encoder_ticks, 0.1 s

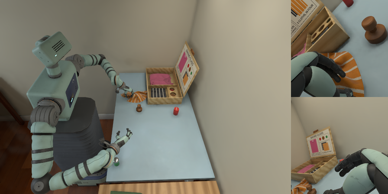R joints 3 57 -6 116 131 -42 16, 410 -202 206, -9 94 -34, 97 15 17, 39, tips 13 13 105, 18 65 106, 3 65 106. L joints 30 64 -49 127 50 -93 106, 415 252 54, -2 0 -100, -98 -19 2, 23, tips 12 -22 104, 18 -57 105, 4 -58 105. Torso joints 258. Base. Camera 512 -771 1042, 3 72 -70, 100 -2 2
2079,2692,1980,3373,3534,1570,2225,39,13,13,105,18,65,106,3,65,106,2392,2774,1492,3497,2618,995,3258,23,12,-22,104,18,-57,105,4,-58,105,258,0,0,2048

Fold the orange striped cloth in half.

2079,2692,1980,3373,3534,1570,2225,39,13,14,105,18,65,106,3,65,106,2378,2763,1480,3475,2564,1040,3231,24,13,-21,104,18,-57,105,4,-58,105,258,0,0,2048
